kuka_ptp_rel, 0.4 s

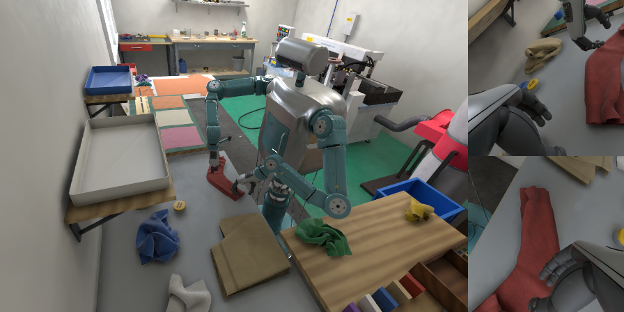R joints 87 25 -112 98 78 -61 10, 399 -116 67, -21 -49 -85, 33 78 -53, 30, tips 15 24 125, 21 69 125, 4 70 125. L joints 15 46 -39 138 22 -78 36, 355 166 113, 0 0 -100, -92 39 0, 45, tips 15 -17 124, 21 -77 126, 4 -77 125. Torso joints 357. Base. Camera 721 805 860, -34 -73 -59, -92 37 7

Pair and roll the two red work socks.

R: PTP_REL {A1 0.85, A2 11.60, A3 0.23, A4 10.62, A5 -5.44, A6 9.65, A7 0.38}
R: GRIP(30.5)
L: PTP_REL {A1 -0.03, A2 0.02, A3 0.01, A4 -0.02, A5 0.00, A6 0.05, A7 -0.01}
L: GRIP(45.0)
